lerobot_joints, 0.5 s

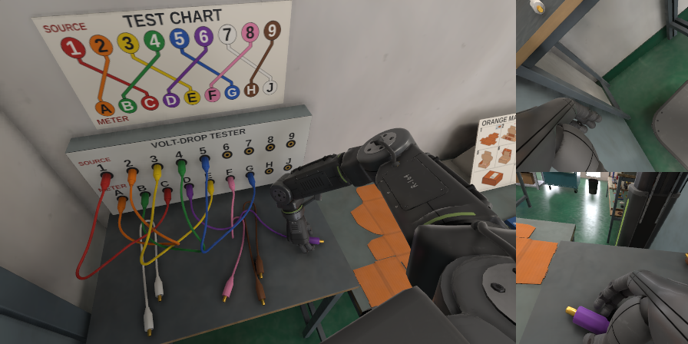R joints 70 40 -122 72 101 -72 -105, 382 -338 878, -3 -51 -86, -81 51 -28, 28, tips 12 19 104, 20 60 105, 6 58 104, -9 33 55, -18 33 50. L joints -52 5 0 114 0 -45 0, 123 223 792, -34 6 -94, -94 4 34, 81, tips 13 10 103, 18 -89 104, 3 -90 105, -11 -90 102, -24 -88 86. Torso joints 904. Base. Head -26 47. Camera 122 -34 1575, 61 -30 -73, -43 -90 0
{"right_j1.pos": 70.2, "right_j2.pos": 40.0, "right_j3.pos": -122.2, "right_j4.pos": 72.4, "right_j5.pos": 101.1, "right_j6.pos": -72.2, "right_j7.pos": -105.1, "right_grip.pos": 34, "right_thumb_x.pos": 12.1, "right_thumb_y.pos": 18.7, "right_thumb_z.pos": 104.3, "right_index_x.pos": 20.1, "right_index_y.pos": 60.1, "right_index_z.pos": 104.7, "right_middle_x.pos": 5.6, "right_middle_y.pos": 58.0, "right_middle_z.pos": 103.6, "right_ring_x.pos": -8.5, "right_ring_y.pos": 33.4, "right_ring_z.pos": 55.0, "right_little_x.pos": -18.0, "right_little_y.pos": 33.0, "right_little_z.pos": 50.4, "left_j1.pos": -51.8, "left_j2.pos": 4.8, "left_j3.pos": -0.1, "left_j4.pos": 114.3, "left_j5.pos": 0.1, "left_j6.pos": -45.5, "left_j7.pos": 0.3, "left_grip.pos": 100, "left_thumb_x.pos": 12.8, "left_thumb_y.pos": 10.4, "left_thumb_z.pos": 103.3, "left_index_x.pos": 17.7, "left_index_y.pos": -89.2, "left_index_z.pos": 104.2, "left_middle_x.pos": 3.4, "left_middle_y.pos": -89.6, "left_middle_z.pos": 105.3, "left_ring_x.pos": -10.5, "left_ring_y.pos": -90.1, "left_ring_z.pos": 102.1, "left_little_x.pos": -23.7, "left_little_y.pos": -88.0, "left_little_z.pos": 85.7, "t1.pos": 904.3, "forward.pos": 0.0, "left.pos": 0.0, "turn_left.pos": 0.0, "pan.pos": -25.7, "tilt.pos": 47.0}

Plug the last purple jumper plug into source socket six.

{"right_j1.pos": 70.1, "right_j2.pos": 40.1, "right_j3.pos": -122.2, "right_j4.pos": 72.3, "right_j5.pos": 100.9, "right_j6.pos": -72.1, "right_j7.pos": -105.1, "right_grip.pos": 20, "right_thumb_x.pos": 13.2, "right_thumb_y.pos": 23.0, "right_thumb_z.pos": 104.4, "right_index_x.pos": 20.2, "right_index_y.pos": 56.4, "right_index_z.pos": 105.1, "right_middle_x.pos": 5.4, "right_middle_y.pos": 57.1, "right_middle_z.pos": 105.0, "right_ring_x.pos": -8.6, "right_ring_y.pos": 33.5, "right_ring_z.pos": 54.6, "right_little_x.pos": -17.8, "right_little_y.pos": 33.1, "right_little_z.pos": 50.5, "left_j1.pos": -51.8, "left_j2.pos": 4.7, "left_j3.pos": -0.1, "left_j4.pos": 114.5, "left_j5.pos": 0.1, "left_j6.pos": -45.6, "left_j7.pos": 0.3, "left_grip.pos": 100, "left_thumb_x.pos": 12.8, "left_thumb_y.pos": 10.4, "left_thumb_z.pos": 103.3, "left_index_x.pos": 17.8, "left_index_y.pos": -89.2, "left_index_z.pos": 104.2, "left_middle_x.pos": 3.4, "left_middle_y.pos": -89.6, "left_middle_z.pos": 105.3, "left_ring_x.pos": -10.6, "left_ring_y.pos": -90.1, "left_ring_z.pos": 102.1, "left_little_x.pos": -23.7, "left_little_y.pos": -88.0, "left_little_z.pos": 85.7, "t1.pos": 903.9, "forward.pos": 0.0, "left.pos": 0.0, "turn_left.pos": 0.0, "pan.pos": -25.7, "tilt.pos": 47.0}
